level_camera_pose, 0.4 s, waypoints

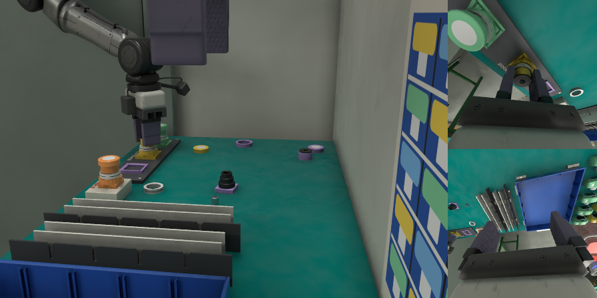R -24 22 375, 0 100 0, -16 0 -99, 94. L -167 252 933, 1 100 0, 53 0 -85, 30. Base. Camera 302, 0 29 96, 100 1 0
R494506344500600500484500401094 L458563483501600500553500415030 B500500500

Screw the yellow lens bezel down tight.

L458563484500600500533500406019
